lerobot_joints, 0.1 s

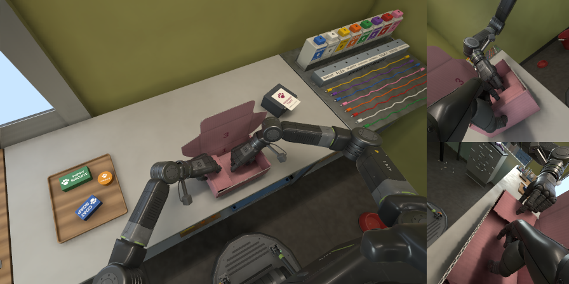R joints 70 35 -75 93 93 -61 -41, 460 -54 17, 0 0 -100, 0 100 0, 33, tips 14 13 124, 15 80 125, 6 44 74, -10 40 66, -21 39 60. L joints 68 44 -70 93 113 -56 -57, 467 77 68, 0 -28 -96, 0 96 -28, 23, tips 15 -19 124, 15 -71 125, 6 -43 74, -10 -40 66, -21 -39 60. Torso joints 251. Base. Camera 204 241 859, 42 -26 -87, -46 -89 4
{"right_j1.pos": 69.6, "right_j2.pos": 35.2, "right_j3.pos": -75.5, "right_j4.pos": 93.1, "right_j5.pos": 93.2, "right_j6.pos": -61.0, "right_j7.pos": -40.7, "right_grip.pos": 35, "right_thumb_x.pos": 14.5, "right_thumb_y.pos": 13.3, "right_thumb_z.pos": 124.1, "right_index_x.pos": 15.3, "right_index_y.pos": 79.7, "right_index_z.pos": 124.9, "right_middle_x.pos": 5.9, "right_middle_y.pos": 43.6, "right_middle_z.pos": 74.1, "right_ring_x.pos": -9.8, "right_ring_y.pos": 40.2, "right_ring_z.pos": 65.9, "right_little_x.pos": -21.4, "right_little_y.pos": 39.2, "right_little_z.pos": 59.7, "left_j1.pos": 67.5, "left_j2.pos": 43.8, "left_j3.pos": -69.7, "left_j4.pos": 93.4, "left_j5.pos": 113.4, "left_j6.pos": -56.4, "left_j7.pos": -56.8, "left_grip.pos": 24, "left_thumb_x.pos": 14.9, "left_thumb_y.pos": -19.2, "left_thumb_z.pos": 124.3, "left_index_x.pos": 15.0, "left_index_y.pos": -71.0, "left_index_z.pos": 124.9, "left_middle_x.pos": 6.2, "left_middle_y.pos": -43.2, "left_middle_z.pos": 73.9, "left_ring_x.pos": -9.7, "left_ring_y.pos": -40.4, "left_ring_z.pos": 65.8, "left_little_x.pos": -21.2, "left_little_y.pos": -38.9, "left_little_z.pos": 59.6, "t1.pos": 250.9, "forward.pos": 0.0, "left.pos": 0.0, "turn_left.pos": 0.0}

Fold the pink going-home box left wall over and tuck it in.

{"right_j1.pos": 69.2, "right_j2.pos": 35.0, "right_j3.pos": -75.9, "right_j4.pos": 92.7, "right_j5.pos": 92.9, "right_j6.pos": -60.9, "right_j7.pos": -41.0, "right_grip.pos": 36, "right_thumb_x.pos": 13.7, "right_thumb_y.pos": 15.4, "right_thumb_z.pos": 124.1, "right_index_x.pos": 15.3, "right_index_y.pos": 85.1, "right_index_z.pos": 125.2, "right_middle_x.pos": 5.9, "right_middle_y.pos": 43.6, "right_middle_z.pos": 74.2, "right_ring_x.pos": -9.8, "right_ring_y.pos": 40.1, "right_ring_z.pos": 66.0, "right_little_x.pos": -21.1, "right_little_y.pos": 39.2, "right_little_z.pos": 59.8, "left_j1.pos": 72.9, "left_j2.pos": 41.0, "left_j3.pos": -75.3, "left_j4.pos": 94.1, "left_j5.pos": 104.2, "left_j6.pos": -59.1, "left_j7.pos": -47.3, "left_grip.pos": 24, "left_thumb_x.pos": 15.3, "left_thumb_y.pos": -19.8, "left_thumb_z.pos": 124.4, "left_index_x.pos": 15.0, "left_index_y.pos": -73.2, "left_index_z.pos": 125.0, "left_middle_x.pos": 6.1, "left_middle_y.pos": -43.3, "left_middle_z.pos": 74.2, "left_ring_x.pos": -9.7, "left_ring_y.pos": -40.5, "left_ring_z.pos": 65.6, "left_little_x.pos": -21.2, "left_little_y.pos": -38.9, "left_little_z.pos": 59.7, "t1.pos": 250.4, "forward.pos": 0.0, "left.pos": 0.0, "turn_left.pos": 0.0}
